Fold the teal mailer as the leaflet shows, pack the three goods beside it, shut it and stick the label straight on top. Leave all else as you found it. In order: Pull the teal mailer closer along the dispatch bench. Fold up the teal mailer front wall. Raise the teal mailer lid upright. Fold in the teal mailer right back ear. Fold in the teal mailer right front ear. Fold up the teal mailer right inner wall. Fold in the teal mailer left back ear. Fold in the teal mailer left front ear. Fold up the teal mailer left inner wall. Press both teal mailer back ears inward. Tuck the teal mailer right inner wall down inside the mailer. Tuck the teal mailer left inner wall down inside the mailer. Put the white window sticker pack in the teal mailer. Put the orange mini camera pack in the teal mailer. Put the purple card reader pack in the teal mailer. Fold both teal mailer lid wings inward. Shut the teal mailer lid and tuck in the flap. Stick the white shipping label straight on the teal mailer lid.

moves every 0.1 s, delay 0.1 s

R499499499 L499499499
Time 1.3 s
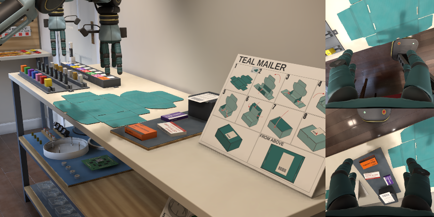C516 R457559571500600500475500597112t519434631i519566631m481566631r481434631e428499500 L395557655500600500525500403112t519566631i519434631m481434631r481566631e320507641

R499497499 L499496499
R499490498e500492501 L499490499e501491501
R499481498e500483501 L499481498e501482501
R499472498e500475501 L499472498e501475501
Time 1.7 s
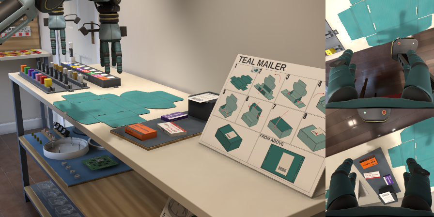C516 R457556571500600500475500597112t519434631i519566631m481566631r481434631e428497500 L396555655500600500525500403112t519566631i519434631m481434631r481566631e320504640

R499469498e499473502 L499468498e501473501
R499469499e499474502 L499469499e501473501
R499471499e500474502 L499472499e501473501
R499477499e501475501 L499477499e501473501
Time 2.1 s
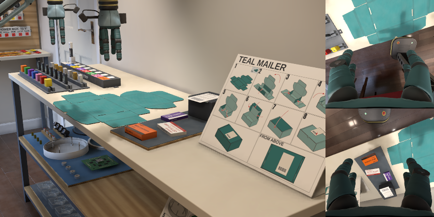C516 R457546571500600500475500597112t519434631i519566631m481566631r481434631e428487500 L395544655500600500525500403112t519566631i519434631m481434631r481566631e320495640

R499485499e501481501 L500484498e501480501
hold
R499498498
L499499499
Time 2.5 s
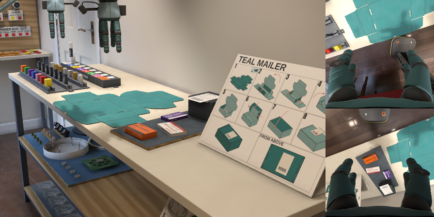C516 R457542571500600500475500597112t519434631i519566631m481566631r481434631e428482500 L396541654500600500525500403112t519566631i519434631m481434631r481566631e320490641

hold
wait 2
B499505505
B497515517
B493529532
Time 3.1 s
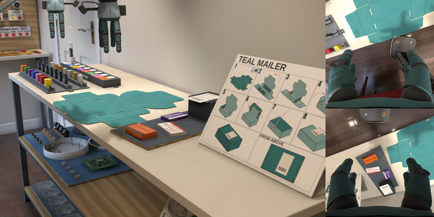C516 R457542572500600500474500597112t519434631i519566631m481566631r481434631e427482504 L394540655500600500525500403112t519566631i519434631m481434631r481566631e317490642

B490540545
B488548552
B487549554
B488546550
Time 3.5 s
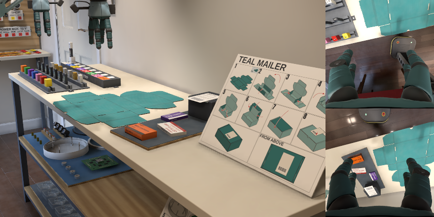C516 R441542603500600500462500593112t519434631i519566631m481566631r481434631e420482532 L368541676500600500538500407112t519566631i519434631m481434631r481566631e291490653

B490537542
B494526529
B497512514
hold
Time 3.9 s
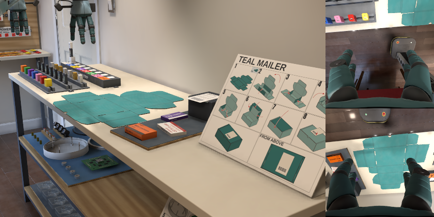C516 R424542625500600499452501588112t519434631i519566631m481566631r481434631e414482548 L344541690500600500548499412112t519566631i519434631m481434631r481566631e275490658

hold
hold
hold
hold
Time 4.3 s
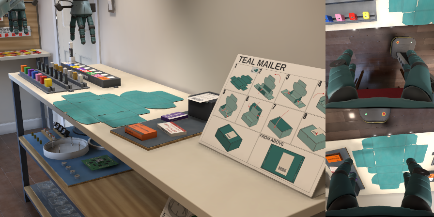C516 R426542623500600500452500588112t519434631i519566631m481566631r481434631e414482548 L345540689500600500548500412112t519566631i519434631m481434631r481566631e275490658

hold
hold
hold
hold
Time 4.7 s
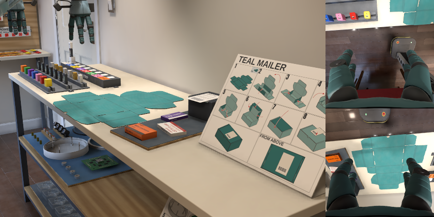C516 R425542624500600500452500588112t519434631i519566631m481566631r481434631e414482548 L344541690500600500548500412112t519566631i519434631m481434631r481566631e275490658

hold
hold
hold
Le500508505
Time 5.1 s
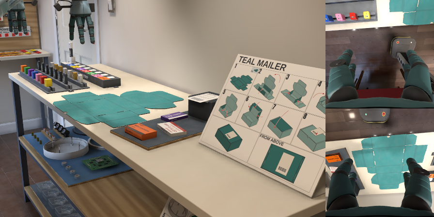C516 R425542624500600500452500588112t519434631i519566631m481566631r481434631e414482548 L344541690500600500548500412112t519566631i519434631m481434631r481566631e275490658

Le498523513
Le498537520
Le500544523
Le503543521
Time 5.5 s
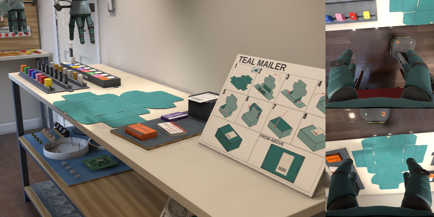C516 R425542624500600500452500588112t519434631i519566631m481566631r481434631e414482548 L344540690500600500548500412112t519566631i519434631m481434631r481566631e274500663

Le506540519
Le508534516
Le508529513
Le508522510
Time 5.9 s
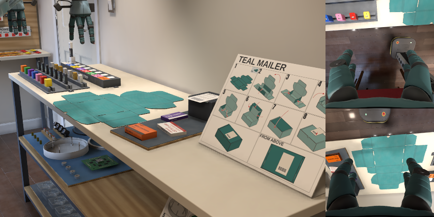C516 R425542624500600500452500588112t519434631i519566631m481566631r481434631e414482548 L344541690500600500548500412112t519566631i519434631m481434631r481566631e276512668

Le508520509
Le506517507
R499501498500499500500t500506500i500494500m500494500r500506500 L502501497e507514507
R494509493500493498500t500512500i500488500m500488500r500512500 L517509488e513508509
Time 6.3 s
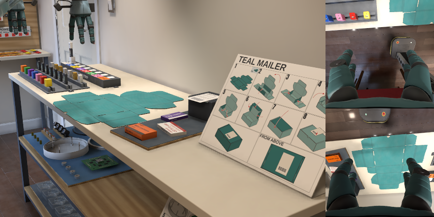C516 R425542624500600500452500588112t519434631i519566631m481566631r481434631e414482548 L345541690500600500548500412112t519566631i519434631m481434631r481566631e278518671

R489518489499487496500t500512500 L534517479500499500500
R485525485499481494500t500511500i500489500m500489500r500511500 L547524471
R484527485498479494500t500511500i500489500m500489500r500511500 L551526469500498500500
R483527485498478493500t500511500i500489500m500489500r500511500 L551527468
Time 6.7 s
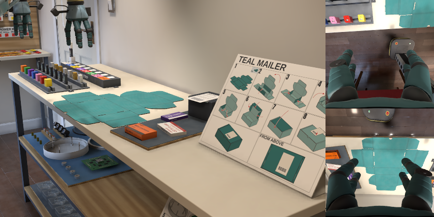C516 R421549621505600499439504579088t519449631i519553631m481553631r481447631e414480545 L356547684499600500549500413112t519566631i519434631m481434631r481566631e287519676

R483527485498478493500t500511500i500489500m500489500r500511500 L551527469
R482527485498478493500t500511500i500489500m500489500r500511500 L551527469500499499500
R482527485498477494500t500511500i500489500m500489500r500511500 L551527469e549508513
R482527486498477494500t500511500i500489500m500489500r500511500 L552527468500498499500e550507510
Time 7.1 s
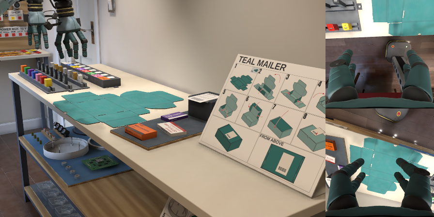C516 R416558617514599499421512561061t519462631i519540632m481540632r481460632e414479544 L373556674499600500550501413112t519566631i519434631m481434631r481566631e303522681

R482527486499477493500t500505500i500490500m500490500r500510500 L552527468e553509505
R481528486499477493500t500504499i500495499m500495499r500505499 L551527468500498499500e553511502
R481527486498476493500 L551527468
R481527487498476493500t500507498i500493498m500493498r500507498 L551527469500499498500
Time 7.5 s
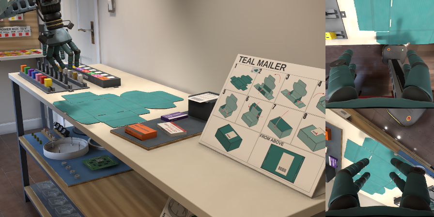C516 R410568612522598502409519537044t519471631i519530631m481530631r481470631e412478545 L391565663499600500552501414112t519566631i519434631m481434631r481566631e322525682

R480527487498476493500t500500501i500499500m500499500r500501500 L552527469500499498500
R480527486498476493500t500504500i500493499m500493499r500507499 L552527469500498498500
R479527486498477493500t500498501i500501501m500501501r500499501 L551527469
R479528486498477493500 L549528470
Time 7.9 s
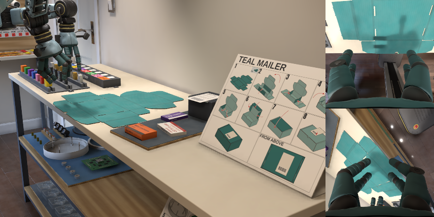C516 R404577608529595507405528509036t519474631i519526630m481526630r481474630e408477549 L409575653499600500553500415112t519566631i519434631m481434631r481566631e340530678

R479528486498477493500e496509514 L547529473500499499500
R479528486498477494500e506517513 L539533479
R478527486499477494500e513523512 L531536487
R478528486499478494500e513527514 L522540495
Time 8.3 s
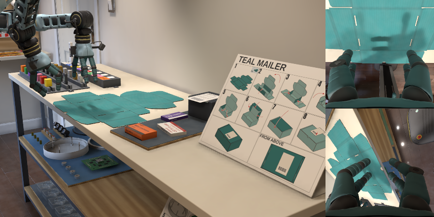C516 R397587604534593513408536482039t519472631i519528631m481528631r481472631e408482553 L424585645499600500554501416112t519566631i519434631m481434631r481566631e354534670

R477528486499479494500e512530515 L515543501
R477528486499479494500e512534515 L510544505
R478526486499480494500e510535514 L508543506
R484518490499486496500e507526510 L506530504
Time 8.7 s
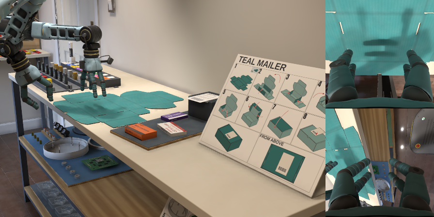C516 R389597600536591521419542459039t519472631i519528631m481528631r481472631e412493559 L430600645499600500554500416112t519566631i519434631m481434631r481566631e357539667

R492509494
L500504500
R499500498
hold
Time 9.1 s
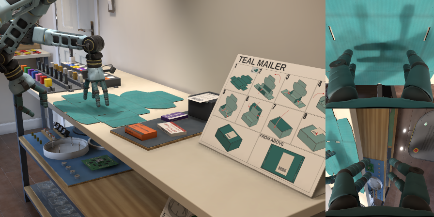C516 R386600598537590524424544451039t519472631i519528631m481528631r481472631e412496560 L431606646500600500554500416112t519566631i519434631m481434631r481566631e358541666

hold
hold
L500499498
R500499498
hold
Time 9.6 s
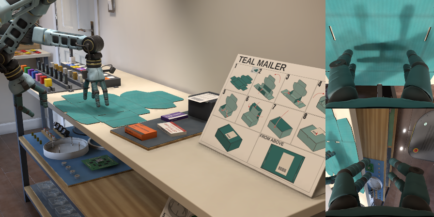C516 R386600598537590524424544451039t519472631i519528631m481528631r481472631e412496560 L431606646500600500554500416112t519566631i519434631m481434631r481566631e358541666

hold
hold
L501507500
L502515501
L501521501
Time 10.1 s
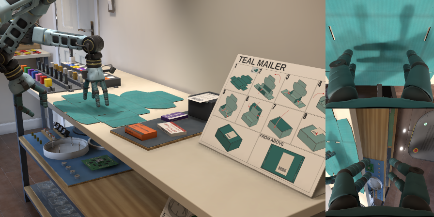C516 R386600598537590524424544451039t519472631i519528631m481528631r481472631e413496560 L431607646500600500554500416112t519566631i519434631m481434631r481566631e358542665

L499519499
L489513492
L479508485
L471508481
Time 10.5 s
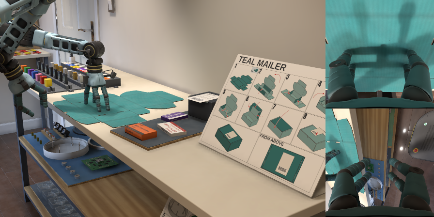C516 R386600598537590524424544452039t519472631i519528631m481528631r481472631e413496560 L430611645501600500554500416112t519566631i519433631m481433631r481567631e357543666

L468507480
L466507479i500502501m500502501
L466507478m500503501r500498501
L466507478i500503501r500497501
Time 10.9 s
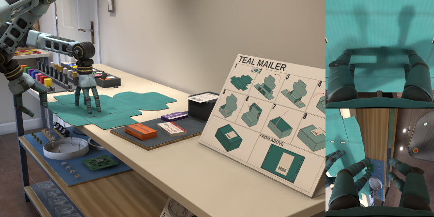C516 R386600598537590524424544452039t519472631i519528631m481528631r481472631e413496560 L421611639501600500554500416112t519567631i519432630m481432630r481568630e350544670

L466507478t499498501m500504502
L466507479m500505502r500496502
L468507480t499497501i500504502
L476507485m500506502r500495502
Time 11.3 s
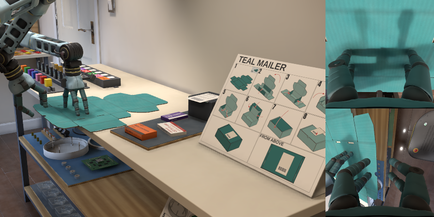C516 R386600598537590524424544451039t519472631i519528631m481528631r481472631e413496560 L411611633501600501554500416112t519568631i519432630m481432630r481568630e345545672

Li500505502
Lt499496501m500506503r500494502
Lm500507503
L496507498t499496502i500506502r500493503
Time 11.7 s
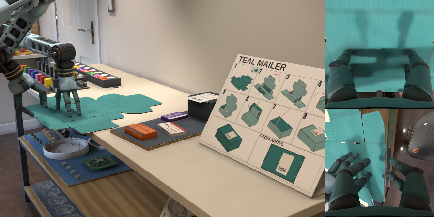C516 R386600598537590524424544451039t519472631i519528631m481528631r481472631e413496560 L407611630501600500554500416112t519567630i519432630m481432630r481568630e344545673

L496505498m500508503
L497497498r500493503
L500488502i500506503m500508503
L510483517t499496502i500506503m500508503r500493503
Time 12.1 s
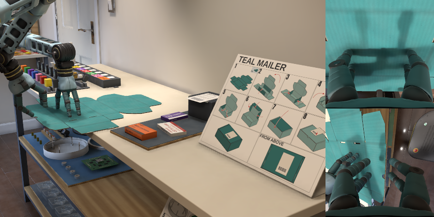C516 R386600598537590524424544451039t519472631i519528631m481528631r481472631e413496560 L406610630500600500554500416112t518565632i519436632m481436632r481564632e344545673

R500501499 L521482533t500499501i500501501m500502501r500498501
R500511499e503514504 L528486544t500502499i500497499m500497499r500503499
R500523500e508527506 L530489547i500496498m500495498r500504498
R500532500e509539508 L527494544r500504498
